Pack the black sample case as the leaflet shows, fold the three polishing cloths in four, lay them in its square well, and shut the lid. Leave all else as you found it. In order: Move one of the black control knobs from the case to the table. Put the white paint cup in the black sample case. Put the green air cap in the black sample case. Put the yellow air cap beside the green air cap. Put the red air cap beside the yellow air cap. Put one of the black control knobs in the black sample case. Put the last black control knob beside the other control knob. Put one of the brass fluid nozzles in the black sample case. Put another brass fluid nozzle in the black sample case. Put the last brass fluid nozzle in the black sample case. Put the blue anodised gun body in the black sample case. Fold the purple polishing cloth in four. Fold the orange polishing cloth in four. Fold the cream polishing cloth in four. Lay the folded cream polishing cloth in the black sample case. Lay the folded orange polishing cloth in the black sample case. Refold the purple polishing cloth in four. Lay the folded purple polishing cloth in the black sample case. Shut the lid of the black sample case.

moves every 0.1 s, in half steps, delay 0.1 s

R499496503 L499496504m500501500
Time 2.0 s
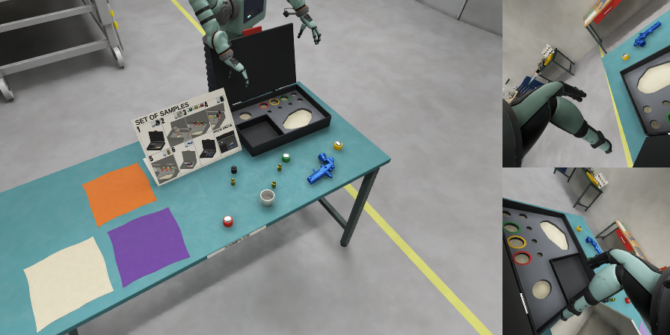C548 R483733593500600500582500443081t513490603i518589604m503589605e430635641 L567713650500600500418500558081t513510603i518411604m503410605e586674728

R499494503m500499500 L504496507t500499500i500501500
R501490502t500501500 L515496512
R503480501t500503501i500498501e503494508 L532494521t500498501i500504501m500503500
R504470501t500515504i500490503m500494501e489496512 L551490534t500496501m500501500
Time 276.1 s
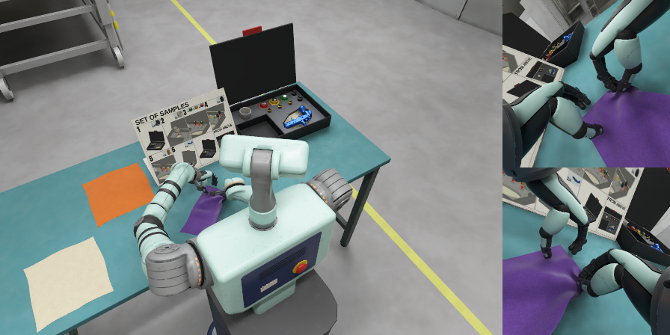C548 R470790472474596503504498600000t514537602i517549605m504548604e552765428 L455789480514599492446501416042t513488605i518434605m503433605e418735395

L501500497
L501500497
L501500497
L501500497
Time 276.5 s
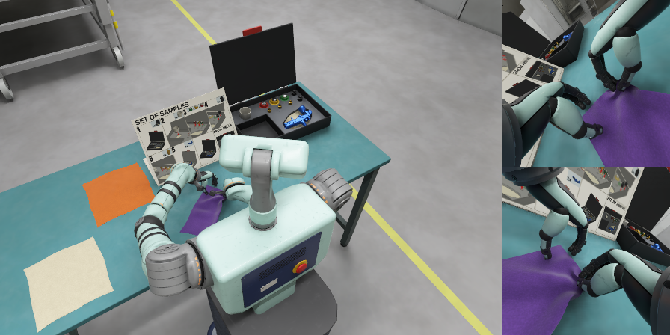C548 R470790472474596503504498600000t514537602i517549605m504548604e552765428 L455790480514599492446501416042t513488605i518434605m503433605e419735395

L501500497
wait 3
L501502497
L501502496t500497500i500501500
L498502494t501491499i500505499m500502500
L497502492t501486498i500508499m500504500
L497502492t502481496i499511498m500507499
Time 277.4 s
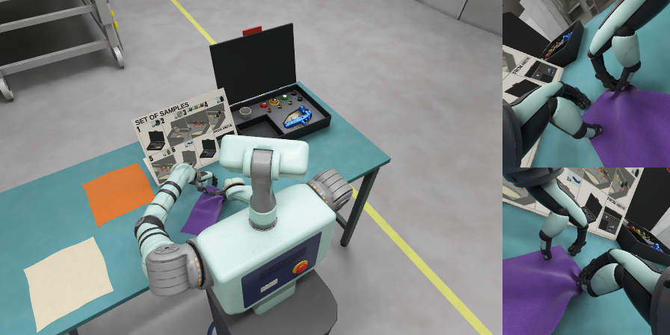C548 R470790472474596503504498600000t514537602i517549605m504548604e552765428 L455790480514599492446501416039t512486604i518435605m503433605e419735395

L497502492t501486497i499509499m500507499
L496500493t501488497i500509498m500508499
L496500493t500492498i500507499m500506500
L497500492t500494499i500506499m500506500
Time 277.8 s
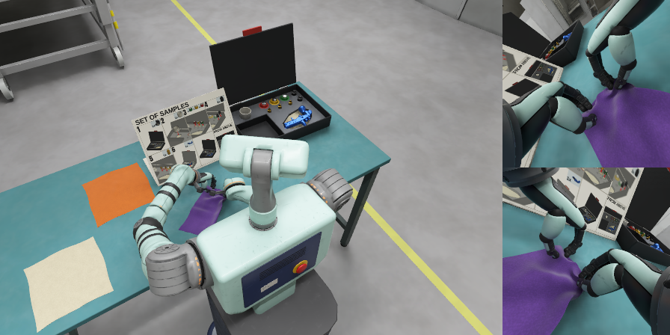C548 R470790472474596503504498600000t514537602i517549605m504548604e552765428 L455791479514599493446501416013t514469601i517446604m503440604e418736393

L497500492t500495499i500505499m500505500
L497502492t500495499i500505499m500505500
L496502493t501495499i500506499m500504500
L495502491t501495498m500504499
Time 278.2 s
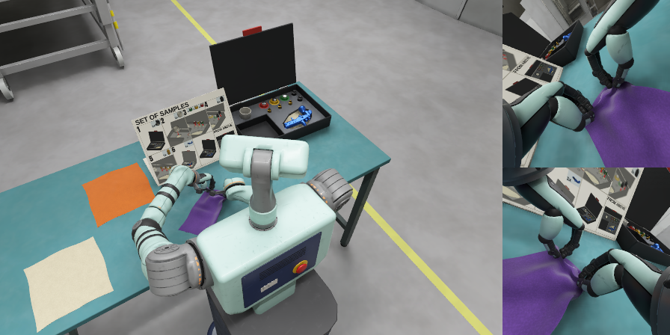C548 R470790472474596503504498600000t514537602i517549605m504548604e552765428 L454791478514599493446502416002t514463600i517451603m503446603e417737392

L497502491t501493498i499507498m500504500
L497502492i499508498
L497502492t501492497
L495504491t501491497i500509497m500503500
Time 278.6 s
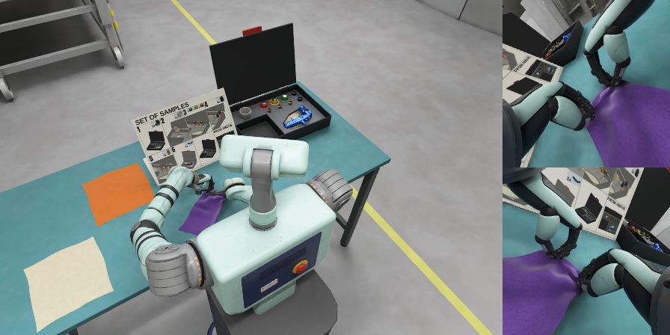C548 R470790472474596503504498600000t514537602i517549605m504548604e552765428 L453791477514599493446502416000t513463601i517451604m503451603e416737391

L495504491
L496504493i500510496m500503499
L497504492t501490496
L498504494
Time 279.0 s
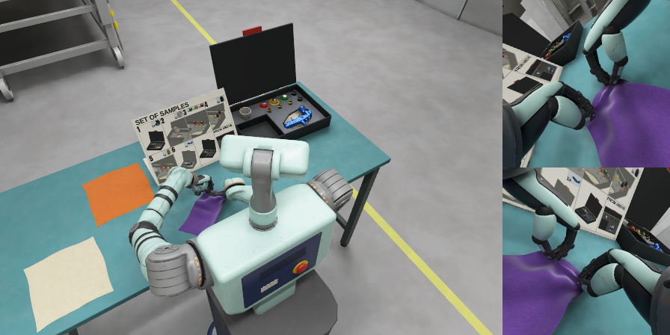C548 R470790472474596503504498600000t514537602i517549605m504548604e552765428 L453791476514599493446502416000t513462602i518452604m503452603e415737390

hold
hold
R499488496502500499500 L498490494503500501500
R498476494504500499500 L497476491504500501500
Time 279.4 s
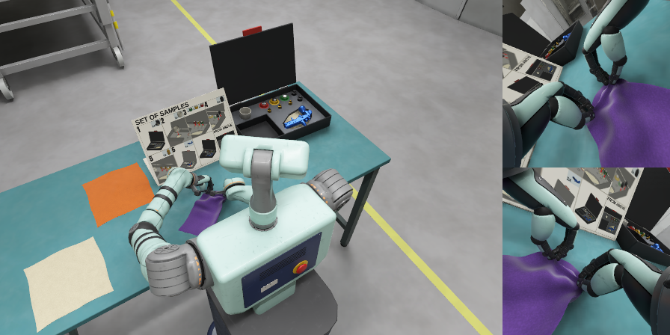C548 R470790472474596503504498600000t514537602i517549605m504548604e552765428 L453791475514599493446502416000t513462602i518452604m503453603e415737390

R499472492506500498500e492498503 L499468490504500499500
R498470488506500498500e494496508 L496466489504500499500t501496499i499507498m500500501
R497470484506500498500e493496511 L495466485506500498500t500500501i499504499m500499501
R496470480506500498500e491498503 L496468480506500498500
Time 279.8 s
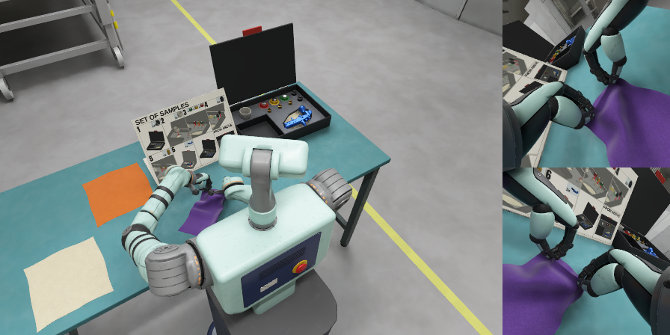C548 R470784470475597507504494600000t514537602i517549605m504548604e550765428 L452785474514599496446504416000t513462602i518452605m503453603e410737387

R495472478508500497500 L493470479506500498500t500498499i500506498m500501500
R494472477508500497500 L492472477507500496500i500505499m500501500
R496474474508500497500 L492472475507500496500t501495498i500506498
R495474472508500497500 L491474473508502497500t501493498i499507498m500501500
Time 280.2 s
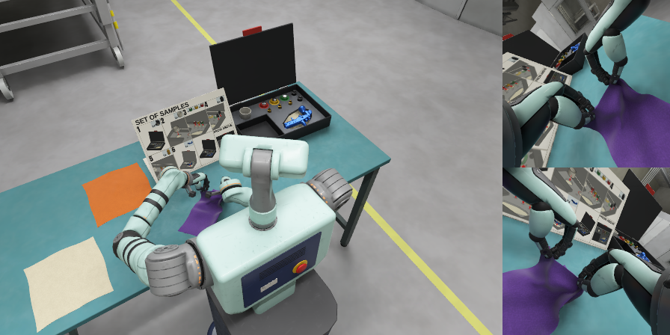C548 R469778465477596512504488599000t514537602i517549605m504548604e548765426 L450778469517599502447511416000t513464603i518453605m503453604e405737382

R492476471508500497500 L491478472508502497500t501491497i499508497m500502500
R492480469506500498500 L490480470506500498500t501489495i499509496m500502499
R493482466506500498500 L491482467506500498500t502487495i499511496m500503499
R493484466508500497500 L491484467506500498500t502486494i499512496m501503499
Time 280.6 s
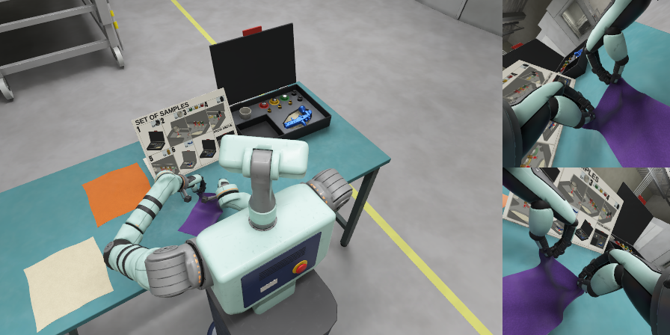C548 R467773459478596517504483598000t514537602i517549605m504548604e544766422 L448774463518598507446516417000t513463603i518453605m503454604e400737375

R492486471508500497500 L491484472506500498500
R494488477506500498500 L492488475506500498500i500513495m500504499
R496490482e491500497 L496492482m500504498
R500494487502500499500 L498494488502500499500t502485493
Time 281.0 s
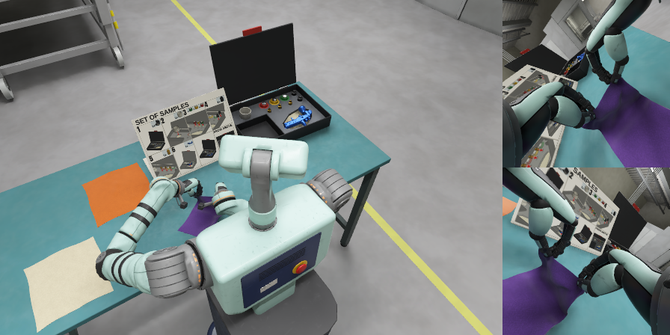C548 R465771453479595522503478598000t514537602i517549605m504548604e541767417 L446771457519597512447520418000t513464603i518453605m504455604e396738367

R502496493 Lt501487495i498511496m500502499
Lt500493497i498507497m500501500
L502496499t499495498i498506498m500500501
Lt500494498
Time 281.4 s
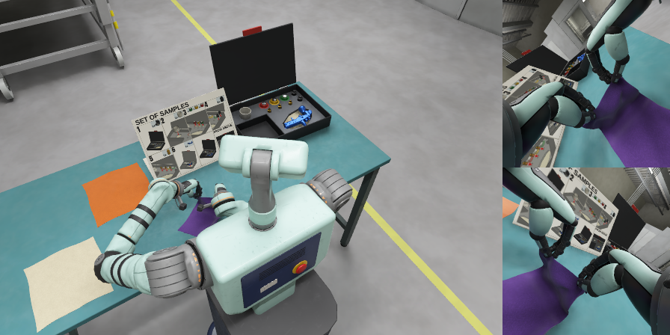C548 R465770452480595523503477597000t514537602i517549605m504548604e541767417 L446771456520597512447521418000t513464603i518453605m503456604e396738365

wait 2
Re499496517 Lm500501499
Re502490544
Re502484558
Re501480559
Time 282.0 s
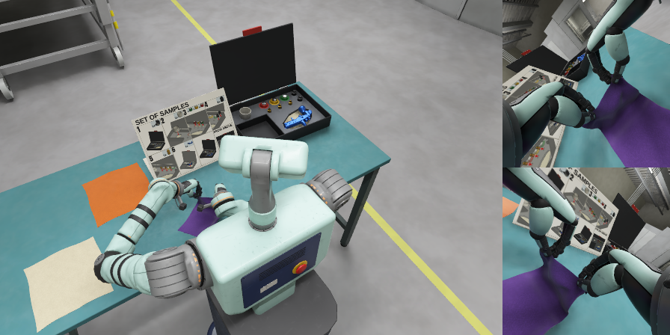C548 R465770452480595523503477597000t514537602i517549605m504548604e541766422 L446771456520597512447521418000t513464604i518453606m503455604e396738365

R498500488497502499500e493486530 L496500489498504501500
R492504469496506499500e480500485 L491506473496506501500
R486508456494508502500 L487508462494508500500t500493497i499508497
R484508453492508503500 L486508458494508500500t501491497i499509497m500502499
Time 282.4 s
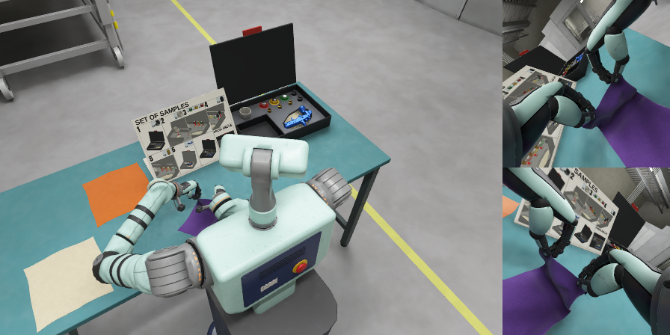C548 R464771449480596522506479598000t514537602i517549605m504548604e539763427 L445772454519598510445520419000t513464604i518453606m503455604e395738364

R486508456492508503500 L487508462494508502500t501489496i499510496
R489510460494508500500e480504465 L489510466492510503500t501487495i499511496m500503499
R491512465494508500500e482500478 L492512469492508503500t502485494i499513495m501504498
R492514469494506502500e487500487 L493514473494506502500t502484493i499514494m501505498
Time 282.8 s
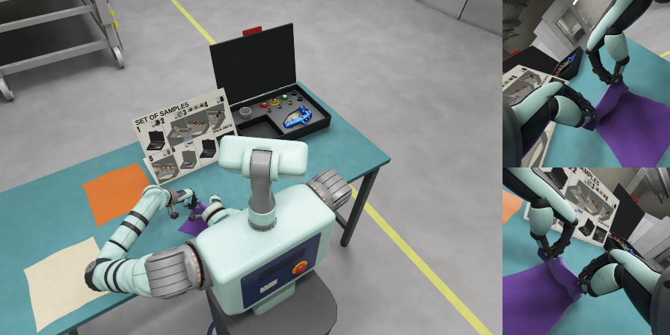C548 R460774439481596518512484598000t514537602i517549605m504548604e534765417 L441774445519598505440516422000t513464604i517453606m503455605e392736358

R493514473494506502500e491500492 L494514477494508502500
R494514475494506502500e492498494 L493516479494508502500
R494514477494506502500e492498496 L494516481494506502500
R494516475494506502500i500488496e492498496 L496514480494506502500
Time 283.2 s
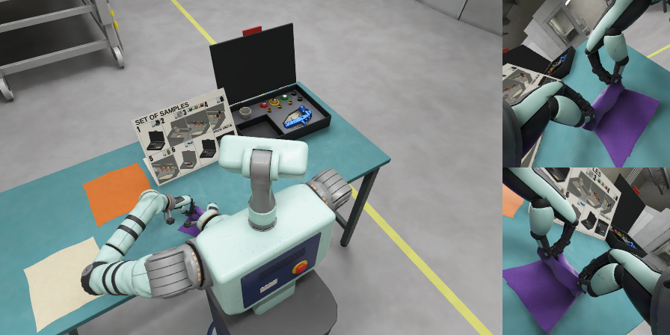C548 R458778433480597515517488598000t514537602i517549605m504548604e532765415 L439778439518598499435512425000t513463604i516453606m504456605e390736355

R496516476494506502500e492498496 L496516480495506504500
R497518478494506502500 L494518483495506504500
R496518480496504501500t500512495m500495498 L495518485496504501500t502486494i501512495m500504498
R497518486 L497518486t502484493i501514494
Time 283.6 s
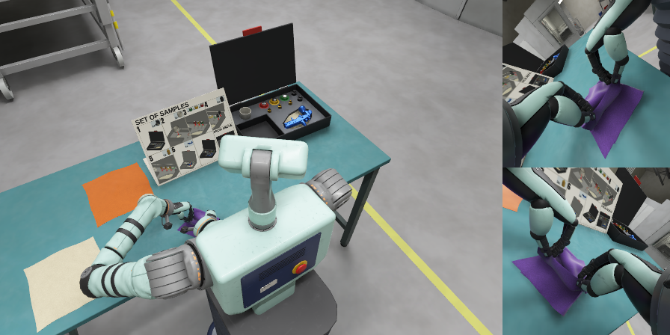C548 R456782428479597512522492597000t515536602i518548605m504548604e530764413 L438783435516599495432507427000t513463604i516453606m504456605e390736354

R501516489 L499516490t502486494i500512495
R502510493 L500512494t500492497i499509497m500502499
R501506496t500513494i498488495 Lt500493497i499507497m500501499
L502500499
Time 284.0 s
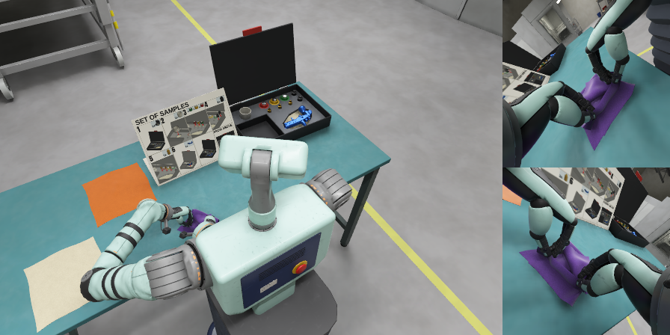C548 R455786425479597512523493597000t515536603i518548605m504547604e530764413 L437787433516598494431507428000t513463604i517453606m504456605e391737352

Ri499488495 L502498499
Lt500493498
hold
hold
hold
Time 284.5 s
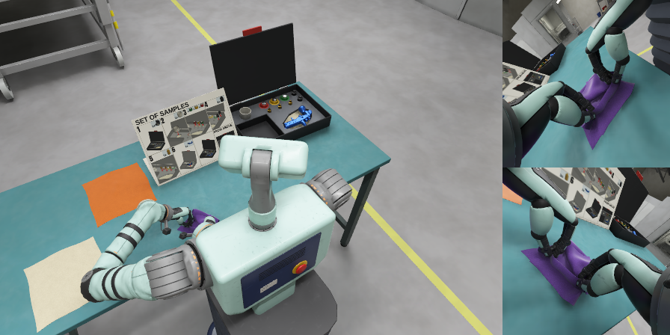C548 R455786425479597512523493597000t515536603i518548605m504547604e530764413 L437787433516598494431507428000t513463604i518453606m503455605e391737351

R504498501 L504496501
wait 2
L502496499
Rt500511496i499490496m500497499 L499496496t500496498i499507498m500501500
Rt499503499i499495498m500501500 L497496492t500500499i500504499m500499500
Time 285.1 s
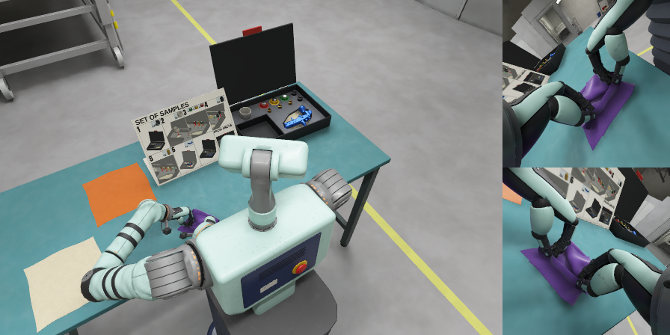C548 R455786425479597512523493597000t515536603i518548605m504547604e530764413 L437787433516598494431507428000t513463604i518452606m503455605e391737352

R502496499t498490502i500505500m500507501 L499498490t499510500i500496499m500493500
R504494499t498492502i500503500m500504501 L499498490t499506501i500499500m500497501
R504490499t498485502i500509501m500508501 L497496486t499510501i500493500m500493501
R502488499t499491500 L497494484t500511500i500491500m500491500
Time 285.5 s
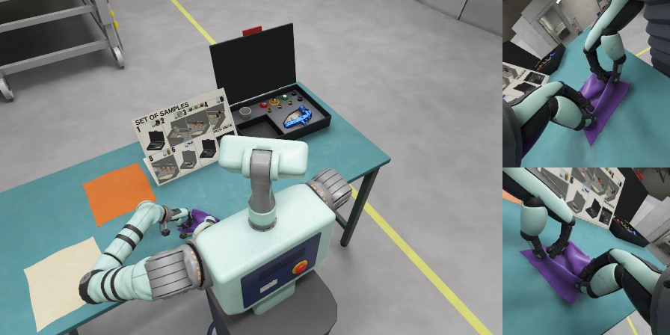C548 R455786425479597512523493597005t514532604i518550605m504550605e530765413 L436787431516599494431507428004t513468604i518452605m503452605e390737350

Re496496514 L497496491t500509500
hold
R503494501t500498500i500502500m500502500e498498513 L501496497
R505488503 L499492492t500503500i500497500m500497500
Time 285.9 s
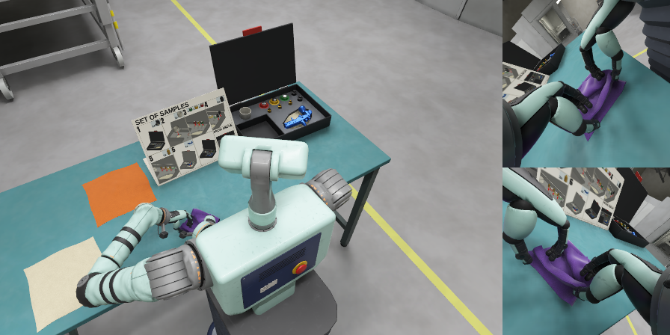C548 R455785425479597512523493597023t512522604i518557606m504557606e529764414 L435787429516598494431507428024t512479604i518442605m503442605e390736348

R507482502t500498501i500502500m500502500 L499486490i500497500m500497500
R509476501m500502500 L499476492
R512470504t500498500i500502500m500502500 L501468496t500502500i500498500m500498500
R516468510 L503466503
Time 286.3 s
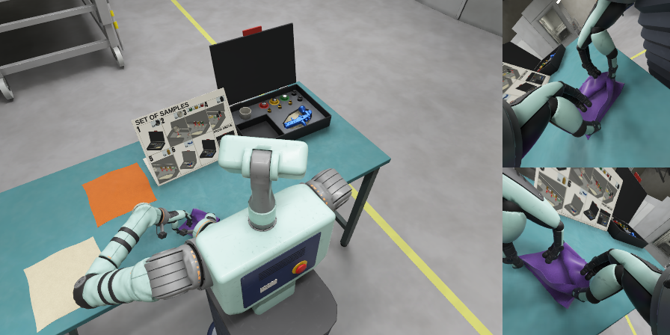C548 R456782426479597512523493597027t512519605i518559606m504559606e529764413 L435784427516598494431507428029t512482604i518439605m503439605e388735346

R520470515m500501500 L507466508
R523472520500496500500 L511470515499496503500
R527474525497492499500t501499500m500501500 L513472521500490506500
R530476528495492497500 L516474524500490506500
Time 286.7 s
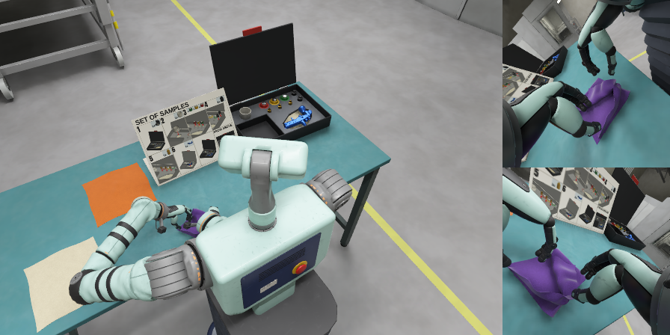C548 R460775429479597511521493597030t512518604i518561606m504561606e532765412 L435777429515599494432506427032t512483604i518438605m503438605e386731349

R530476528497494497500i500501500m500501500 L517476526499490504500
R528476529497494497500t500499500 L517478526499490504500
R528478529497494497500 L516478524500490506500t501501500m500499500
R528478529497492499500e515504499 L516476524500490506500
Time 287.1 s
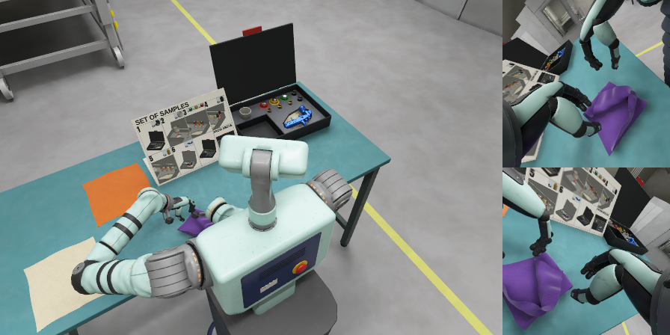C548 R466770436481598506515497599031t513517604i518561606m504562606e536766414 L438772435512599494438503421032t512483604i518438605m503438605e386730355

R528478527497492499500t500499500i500501500m500501500 L516476524501492504500
R525480523497494497500 L515480520501492504500
R521482518e502500493 L512484517499494504500
R515488512499498498500e501500491 L510488511499496503500
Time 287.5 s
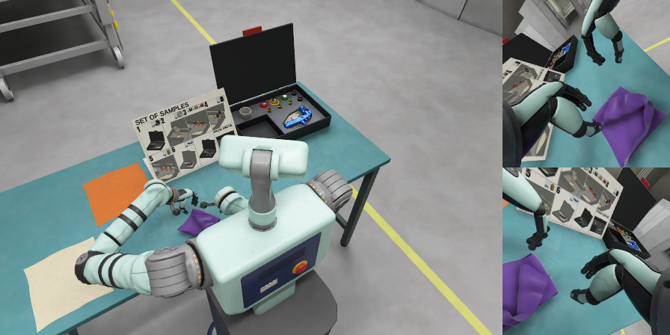C548 R472766442482598502510499600033t513517604i518562606m504562606e538767414 L441768440508600495444501417033t513483604i518438605m503437605e387728361

R511492507500498500500e501500496 L506492506501498502500
R505494503
L502496499
hold
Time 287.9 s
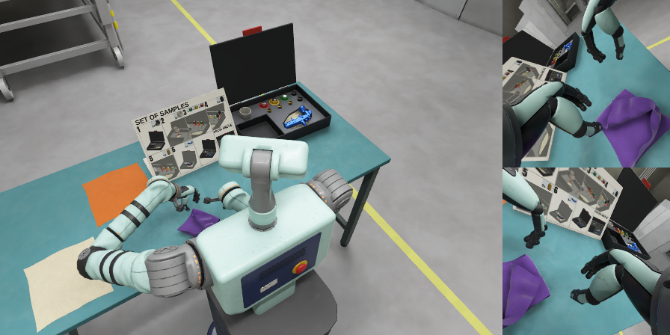C548 R474765444482598502509500600034t513516604i518563606m504563606e538767412 L442767442507600495445500416033t513483604i518438605m503437605e388728364

hold
R493512498500504500500t500501500i500499500m500499500 L503510509499502498500t500499500m500501500
R486528496500508500500i500498500e499500498 L506522517498506494500t500498500i500501500m500502500
R482532496501508502500t500505499i500495499m500498499 L507526521496508493500t500496500i500503500m500501500
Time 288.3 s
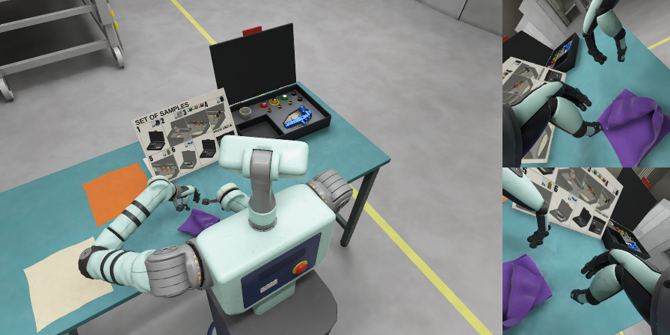C548 R472767443483598502511500599033t513517604i518562606m504562606e538767413 L442769444508600495444500417032t513483604i518438605m503438605e388728364

R482530496503508501500t500502500i500498500m500497500 L505526522496508495500t500498500i500502500m500502500
R484530495503508501500t500503499i500497499m500498499 L505526522498508494500t500497500i500502500m500501500
R484530495501508502500t500507499i500494499m500497499 L506526519498508494500t500492499i500505499m500503500
R484530495501508502500t500500501i500499500m500499500 L506524517498508494500t499500500i500501500m501500500
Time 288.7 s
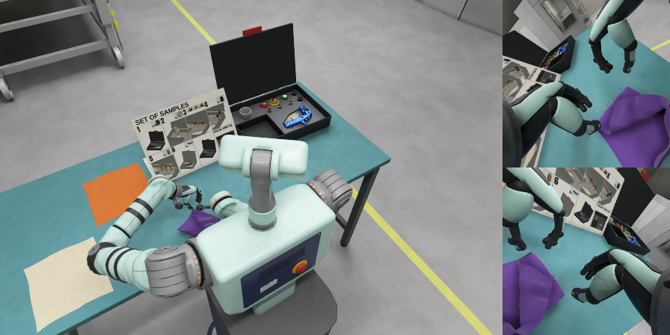C548 R468774443482598504516498599027t513520604i518559605m504560605e538767413 L443774448513599491439501420028t513480604i518441605m503440605e392731369

R486528496501508502500t500505500i500496500m500498500 L505524515498506494500t500495499i500504499m500503499
R491524497501506502500t500498501i500503501m500500501 L506522511499504496500t500503500i500499500m500501500
R497522497t500498500i500502500 L504520505
R500520500500500500500 L503518501501500502500t500503501i500498501
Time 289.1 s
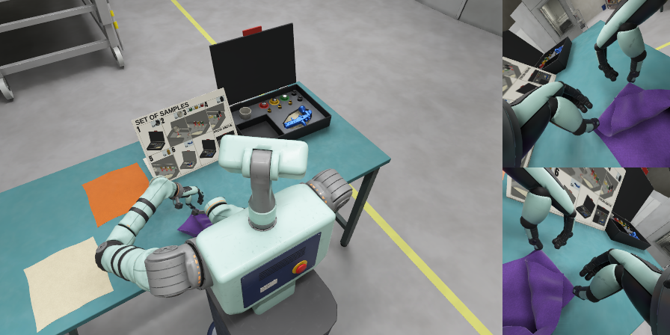C548 R465781442482598506522498598022t513523604i518556605m504558605e537767414 L444781452516598489435502424022t513477604i518444605m504442605e396734372

R500518500e506498519 L504518499
R502518499 L503518497
R502518499 L503518497
R500514500 L504514499
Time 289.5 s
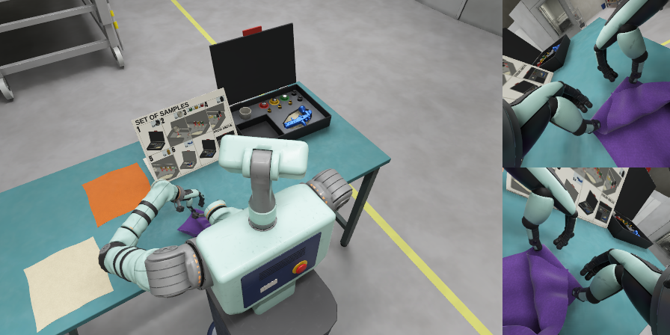C548 R465785442482598506522498598025t513520604i518558605m504558606e539766417 L444785452516598489435502424025t513479605i518442606m504442605e397736372

R500512500 L502512499
R502508499 L502508499
R501504497 L502504499
hold
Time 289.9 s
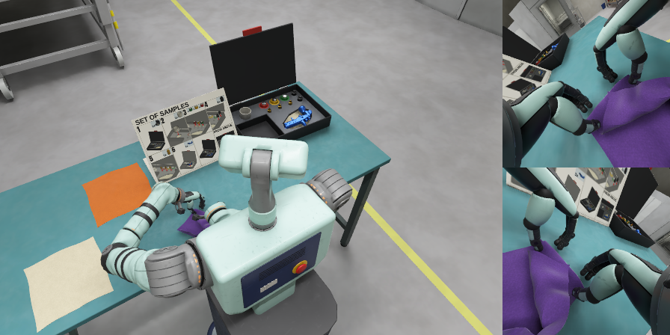C548 R464789442482598506522498598025t513520604i518558605m504558606e539766418 L445789452516598489435502424025t513479605i518442606m504442605e399738372

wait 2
L501498497
R502500499 L503500497
L504500499
R502500499 L502500499
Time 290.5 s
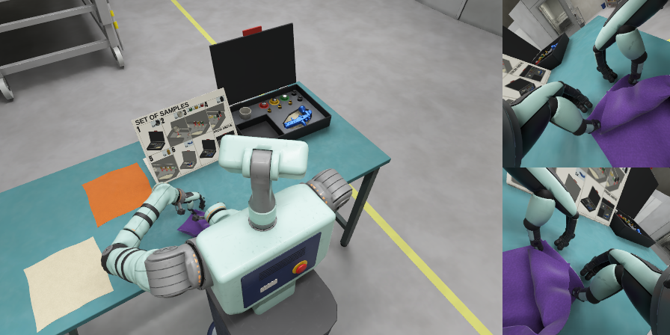C548 R464790442482598506522498598025t513520604i518558605m504558606e540766418 L445789452515598489435502424025t513479605i518442606m504442605e399738371

L502500499
R500500500
L501500497
L501502497
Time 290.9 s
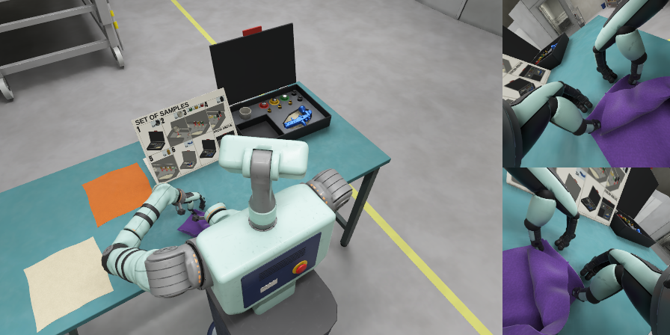C548 R464790442482598506522498598025t513520604i518558605m504558606e540766418 L445790452515598489435502424025t513479605i518442606m504442605e399738372

R502500499
Lt499501500
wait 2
Rt500502500m500499500 Lt500498500i500502500
R499500498t501508499i500496499m500497499 L501502497t500492499i500506499m500502500
R499500496t501513497i500493498m500495498 L501502496t500496500i500504500m500504500
R500500494t501517495i500489497m500494498 L501500496t500495499i500503499m500502500
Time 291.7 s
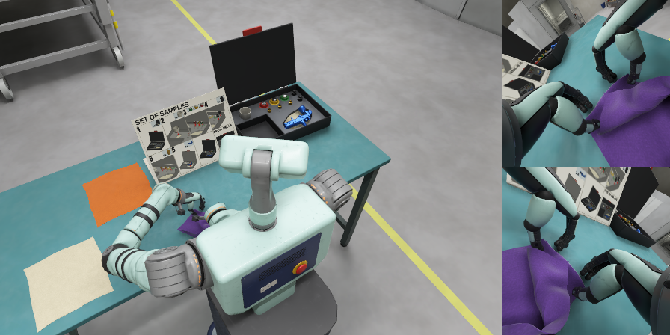C548 R464790442482598506522498598024t513521604i518558605m504558605e539766418 L445790451515598489435501424024t513479604i518443606m504442605e399739371

Rt501511497i500493499m500496499 L501500496t499500500i500501500m500501500
R499498496t501509497i499494499m500496500 L501500496
R499498496t501507498i499494499m500496500 L500500494t500496499i500503499m500502499
R499500496t501507498i500493498 L500500494t500501501i500501500m500502500
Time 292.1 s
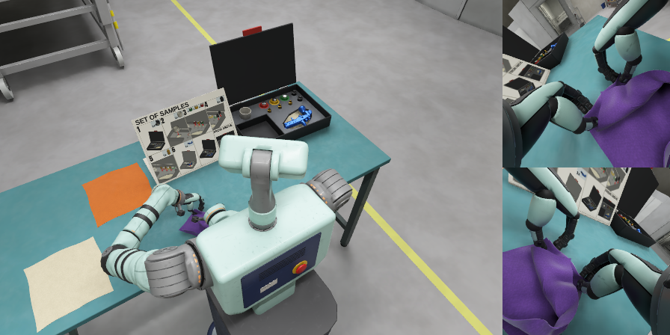C548 R464790442482598506522498598003t514535601i518550603m504552603e539766418 L444790451515598489435501424015t513474604i518447605m504444605e399739371

R498500494t501508497i500492497m500496499 L498500494t500499501i500503500m500504500
R500500494t501509496i500492497m500496499 Lt500499501
R500500494i499491497 L499502496t500498500i500504500m500504500
R498502494 L500502494t500497500i500504500m500504500
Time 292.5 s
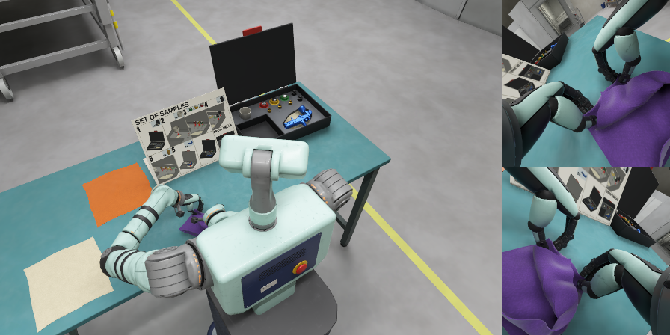C548 R463790441482598506522498598000t513536601i518549604m504549604e539766417 L444790450515598489435502424010t513471604i518449605m504448605e398739370

Rt501510496 Li500505500m500504500
Rm500496499 Li500505500m500505500
R501500497i500491497 L499502498t500496500i500506500m500505500
Li500507499m500506500
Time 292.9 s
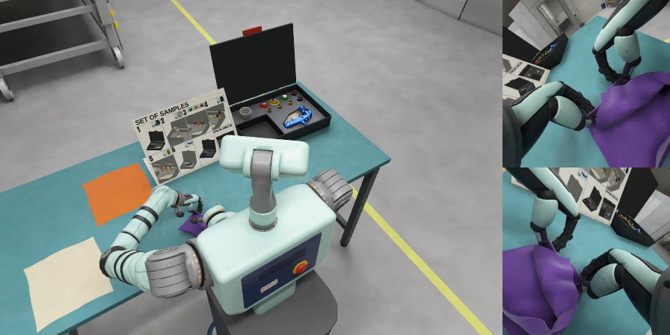C548 R463790440482598506522498598000t513536601i517549604m504548603e538766417 L444790449515598489435502424006t513470604i518452606m504451605e398739369

Ri500490497 Lt499496500i500508498m500506499
Lt499499499i499503499m500507499
Rt501511496 Lm500507499
Rm500496499 Lt500491497i499506498m500503498
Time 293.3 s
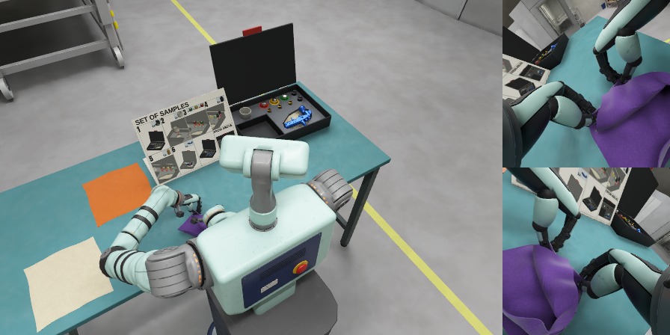C548 R463790440482598506522498598000t513535602i518548604m503548604e538766417 L444790449516598489435502424003t514471606i519455606m503454606e398739369

Rt501512496i499490496 Lt500483495i499510496m501504497
Lt501476492i499514494m501506496
Rm500495498 Lt501477491
Li500514494
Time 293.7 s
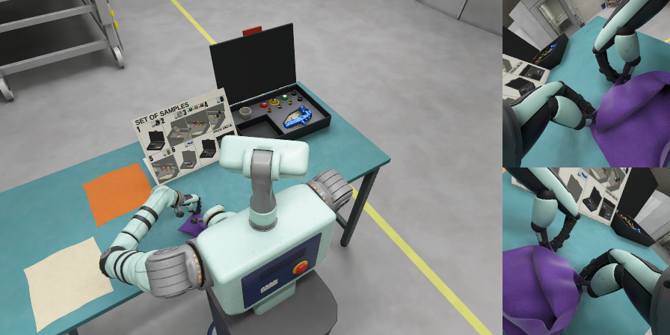C548 R463790440482598506522498598000t513536602i517548605m503548604e538766417 L444790449516598489435502424001t513470605i516456606m504456606e398739369

Rt502512495i500489496
Rm501495498
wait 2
R500502500
hold
L500498500
Lt503477490i502516493m500508496
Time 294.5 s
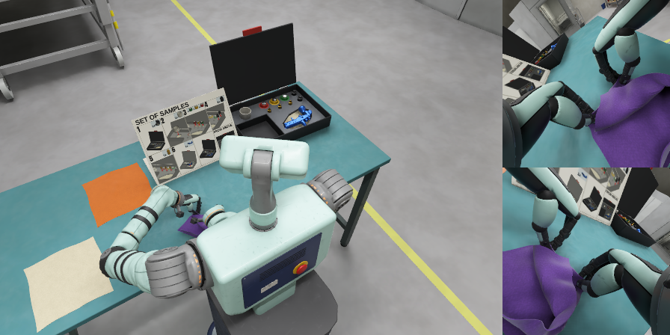C548 R463790440482598506522498598000t514535603i519548605m504547604e538766417 L444790449516598489435502424000t512469605i514456606m504456606e398739369

L499500498t503476490
hold
L501500497
hold
hold
